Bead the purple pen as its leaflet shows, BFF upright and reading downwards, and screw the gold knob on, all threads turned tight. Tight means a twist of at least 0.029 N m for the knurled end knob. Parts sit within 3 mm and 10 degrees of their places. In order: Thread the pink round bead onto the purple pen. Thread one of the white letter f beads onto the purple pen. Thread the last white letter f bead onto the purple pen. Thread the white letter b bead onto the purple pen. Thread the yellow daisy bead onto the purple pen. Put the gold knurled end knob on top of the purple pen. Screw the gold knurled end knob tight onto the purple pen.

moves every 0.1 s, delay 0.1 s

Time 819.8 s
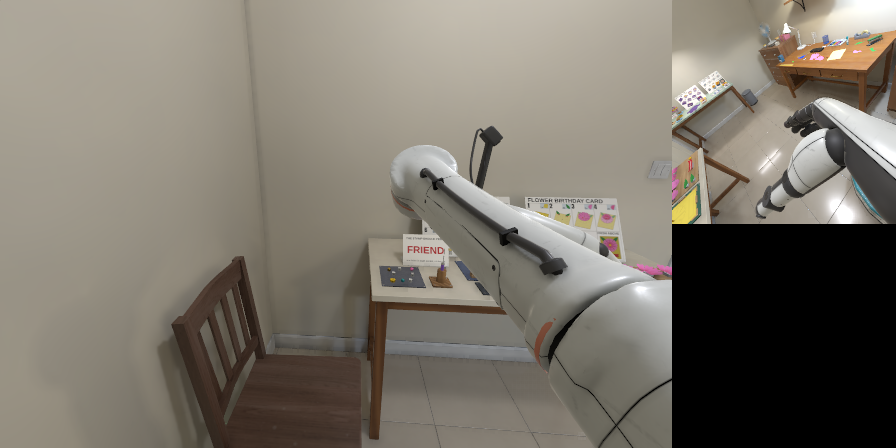C519 R593556356568555549551513415136t521485675i530648677m506649678r482650673l460647646e541543251

hold
Ri499500500m500498500
Ri497500500m500473498r500485502l500497502
Ri494500500m501437479r501441491l502469509
Ri493500499m502422446r502416458l509424494
Rm503444439r503428424l511413455
Rm502476456r501467433l506445432
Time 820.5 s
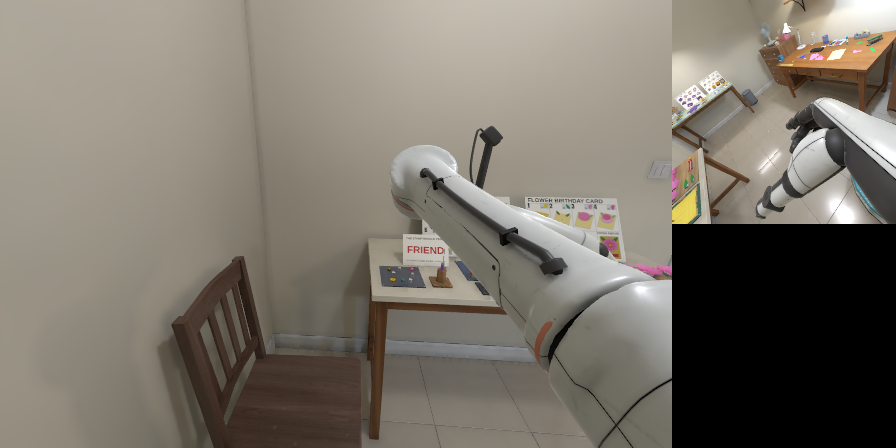C519 R593556356568555549551514415104t521484675i523646677m507573641r484574648l466590650e541543251

Rr501494464l502484451
Rm500498491r501500491l501501481
Ri499501500m500500493r501500497l501501494
R500499500497498501500t500506501i499496500l501501495
R499499502493495503500t500511501i500490500l500501496
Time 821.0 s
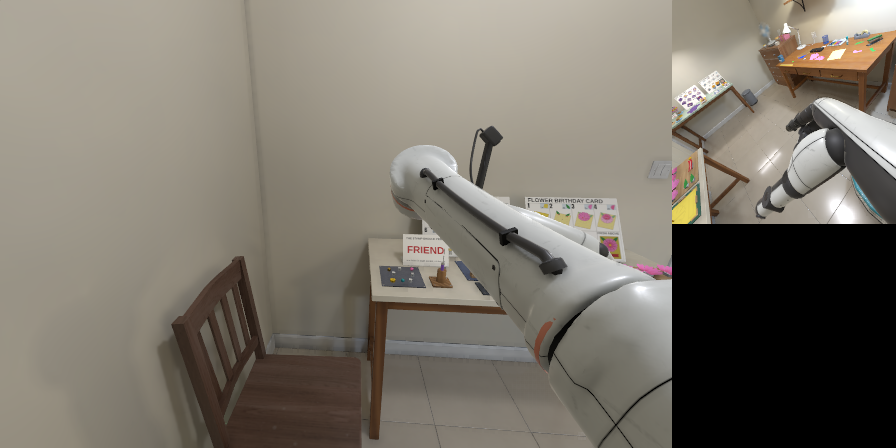C519 R593556356567556549552512415095t521486676i521642678m509562606r486557594l470555586e541543251

R498498504487489507500t500513501i500488500
R497497506480483511500t500513500i500489500
R496497508476479513500t500512500i500488500
R495498510475476514500t500513500i500488500
R495498512475472514500t500513500i500489500
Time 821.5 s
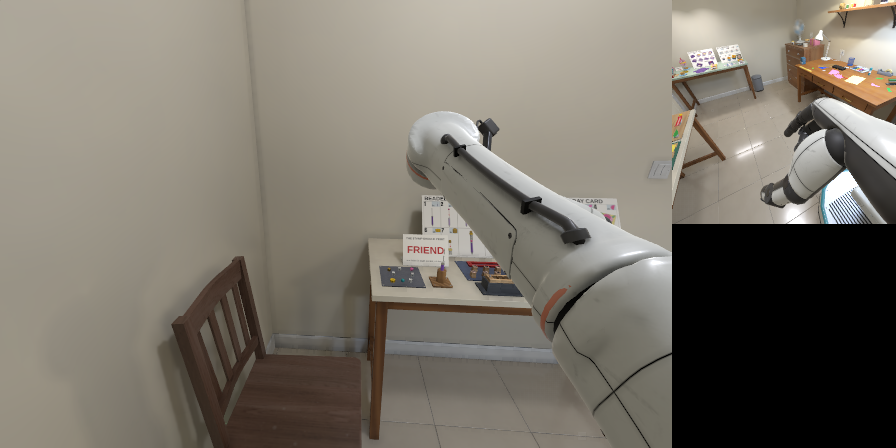C519 R589557359541581541573498431067t522504676i521624678m509562605r486557593l469556585e541543254

R495498512476470514500t500512500i500488495
R494499512478469513500t500510499i500488489
R493500513479467513500t500509494i501488482
R492501513482466512500t500510486i502489483
R492502513484464512500t500509485i502490490
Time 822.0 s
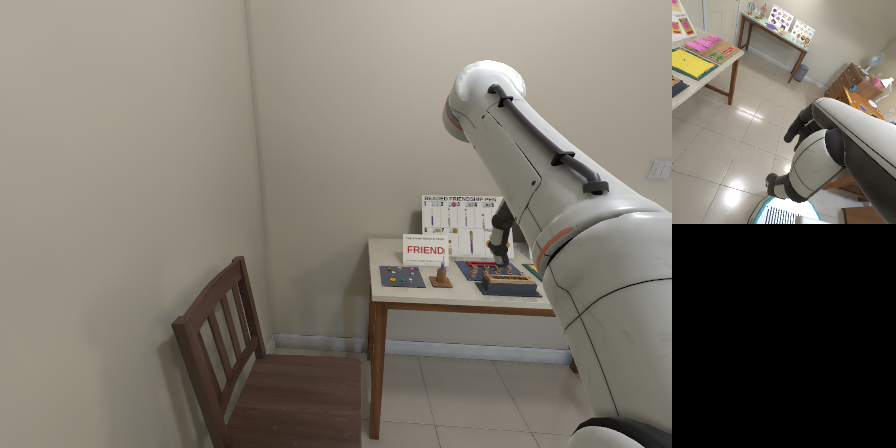C519 R584558364500599510599501485039t522522673i522603663m509562605r486557593l469556585e542544266

R491502514485461512500t500503491i502490496
R489502515487460511500t502506490i501494499
R488502514490459510500t502510493i501495500
R487502513493458509500t502511494i500495500
R487501512496458508500t501509498
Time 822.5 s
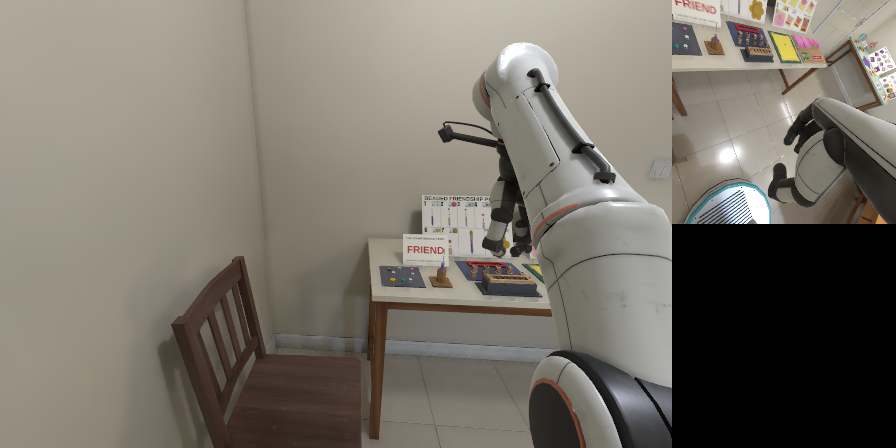C519 R576559371486595473575528560018t524537655i525591657m509562605r486557593l469556585e547548282

R486501511499459506500t501504500
R485501510501459505500
R485501509504460504500t500501500i500499500
R485502509507460503500t500502500
R485501508509461501500t499499500
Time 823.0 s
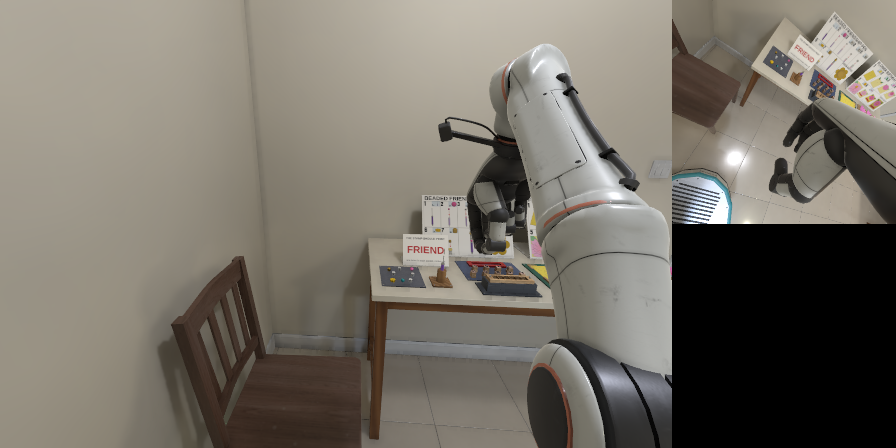C519 R569561377504595469507531595012t525542654i525590657m509562605r486557593l469556585e549549283

R485500506512462499500t500503499i501495498m500500498r500500499l501500498
R485501505515463497500t500502500i500499500m500500501r500500501l501500500
R485501504517465496500t500504499i500497499m500500499r500500499l501500499
R485502504518466494500t500501501i500502501m500500502r500500501l500500501
R486503503520468493500i500501500
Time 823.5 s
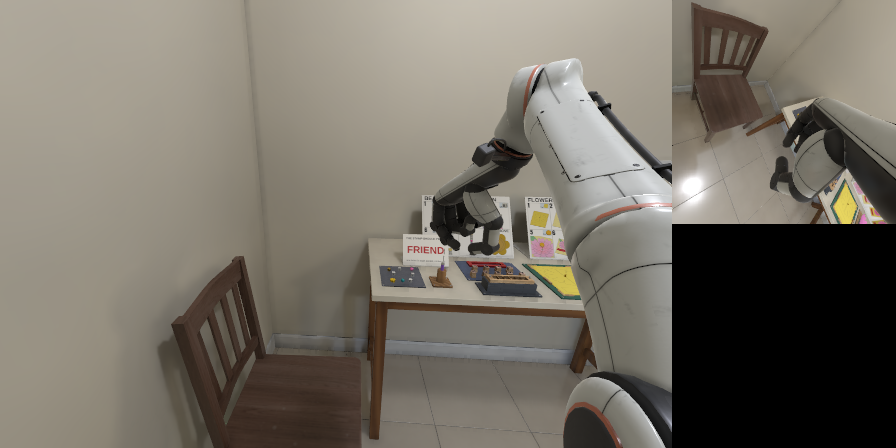C519 R563562382521598499448512584008t524545654i525587656m509561604r486557593l470555584e547546273

R486503502522471491500
R487504502524472490500
R488505502523476489500
R490506502521481489500
R492504502516487492500
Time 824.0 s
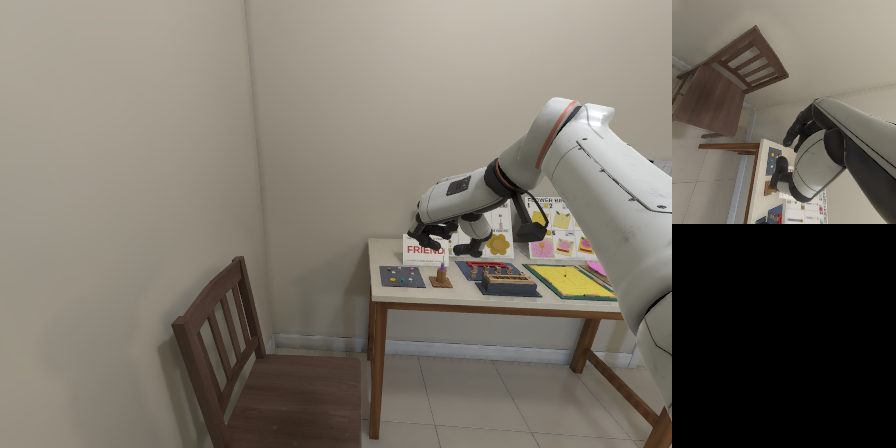C519 R556563388528580554411500546009t524545655i525589657m509561606r486557594l470555585e539543249

R495503501511492495500
R498502500505496497500
R499501499502498499500
hold
hold
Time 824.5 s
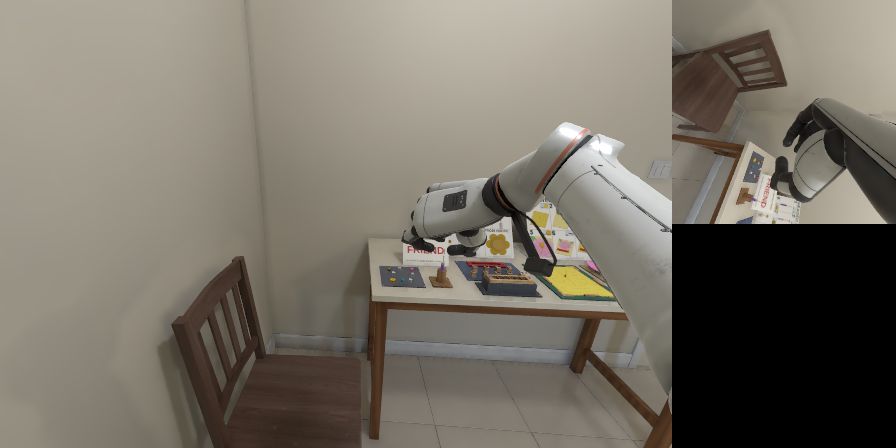C519 R554564389527572564408500539009t524545655i525589657m509561606r486557594l470555585e538544244

hold
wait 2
B504497502
B510492504
B516487506
B521482509
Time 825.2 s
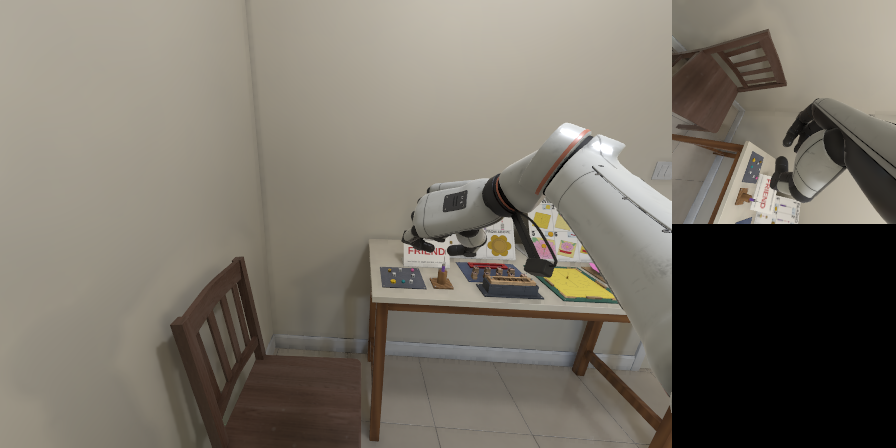C519 R554563389527572564408500539009t524545655i525589657m509561606r486557594l470555585e537544243

B526478511
B532474513
B537471514
B541467516
B545464519
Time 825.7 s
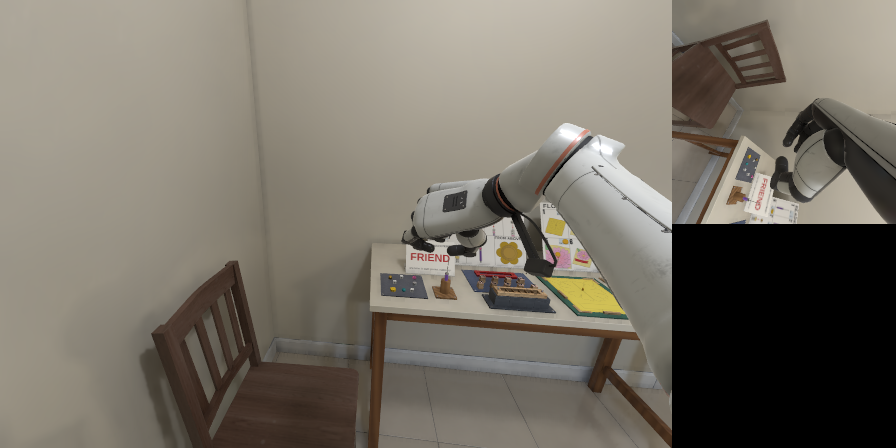C519 R554564389527572564408500539009t524545655i525589657m509561606r486557594l470555585e536544242

B548461520
B550460520
B553457522
B553457522
B556456523
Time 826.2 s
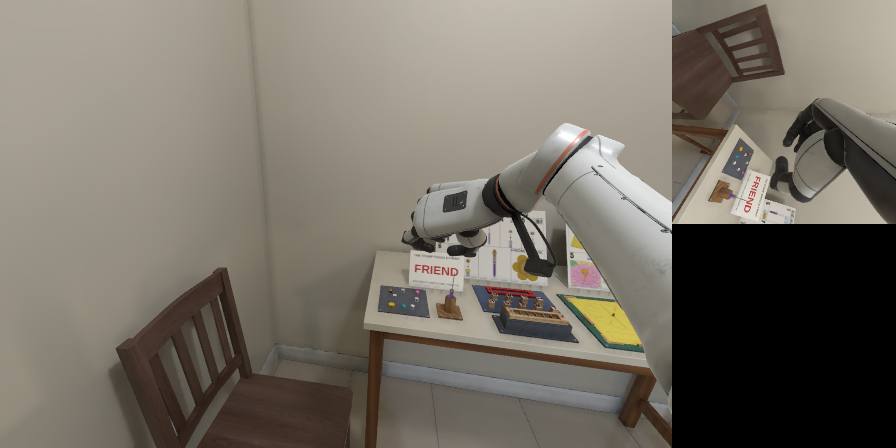C519 R554564389527572564408500539009t524545655i525589657m509561606r486557594l470555585e535544242

B556456522
B553457522
B552458521
B550460520
B549461520
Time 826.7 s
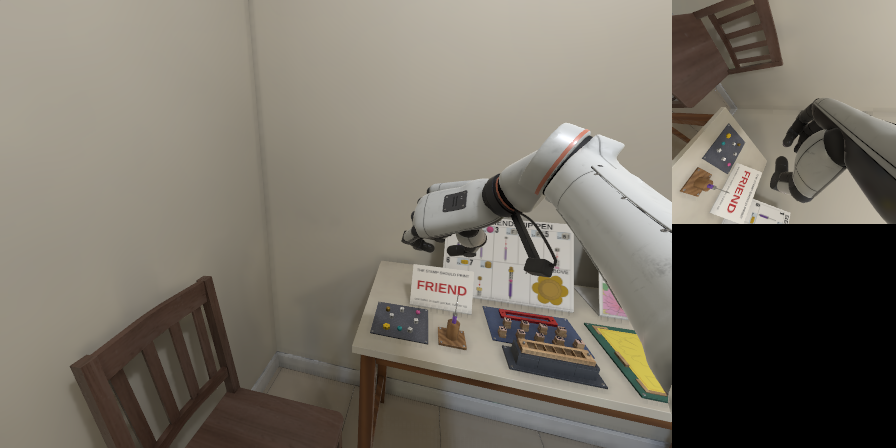C519 R554563389527572564408500539009t524545655i525589657m509561606r486557594l470555585e535544242

B546463519
B542466518
B537470515
B532474513
B527478511
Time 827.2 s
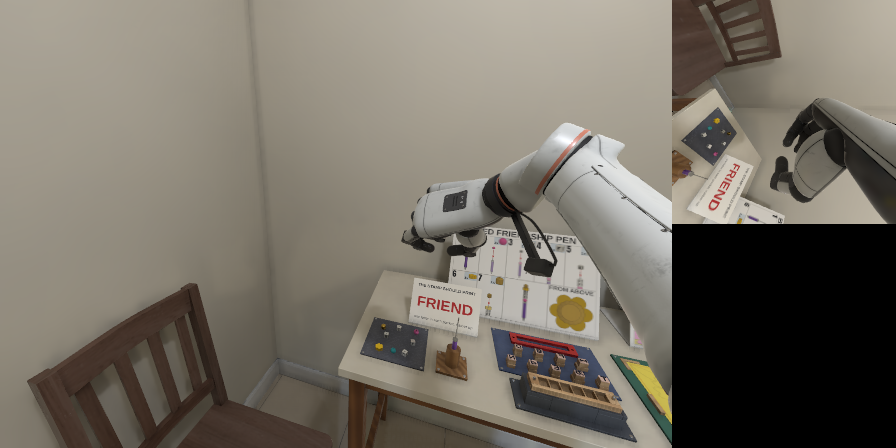C519 R554564389527572564408500539009t524545655i525589657m509561606r486557594l470555585e538544244

B522482509
B517486507
B511491505
hold
hold
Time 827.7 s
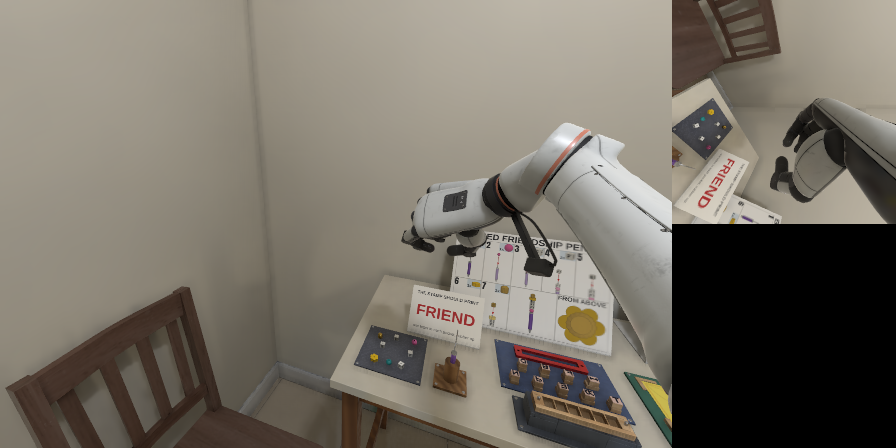C519 R554564389527572564408500539009t524545655i525589657m509561606r486557594l470555585e538544244

hold
hold
hold
R500501500
R500507499e500507500
R501515499e500516500
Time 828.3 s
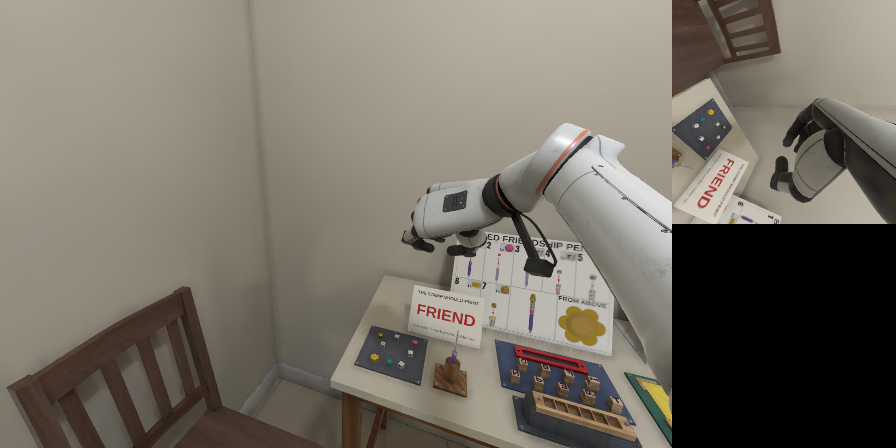C519 R554564389527572564408500539009t524545655i525589657m509561606r486557594l470555585e538544244

R501521500e500521500
R500523500e500521499
R500522499e500520499
R500518499e500520500
R500510499e501517502
